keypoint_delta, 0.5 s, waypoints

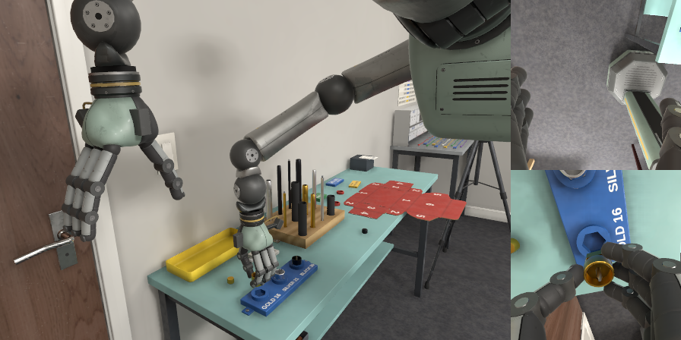R -20 476 747, 1 100 0, 68 -1 -73, 24, tips 0 -19 144, 23 14 145, 0 23 147, -23 14 145. L -175 156 429, 0 100 0, 62 0 78, 126, tips 0 76 145, 23 -74 147, 0 -74 147, -23 -74 147. Base. Camera 524, -1 26 97, 100 4 0

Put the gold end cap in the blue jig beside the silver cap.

R500525512520502481498499502t500507498i500501500m500487496r500501500 L500500500500500500500500500 B500500500
